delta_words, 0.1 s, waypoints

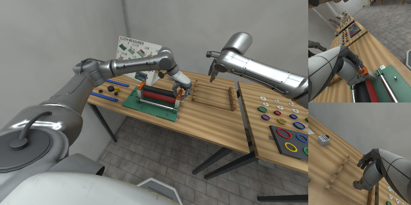R 339 359 542, 0 100 0, 35 0 94, 50, tips 13 18 134, 25 84 135, 6 84 135, -11 84 131. L 149 424 442, 0 100 0, -95 0 30, 18, tips 15 -29 135, 26 -62 135, 8 -63 135, -12 -46 60. Base. Camera 542, 0 73 68, 100 0 0

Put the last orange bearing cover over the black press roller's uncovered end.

R right 0 tipaway 0 open 1t500499500i500500500m500500500r500500500 L right 0 tipaway 0 close 14t501493499i499503499m499503499r500500500 B500500500
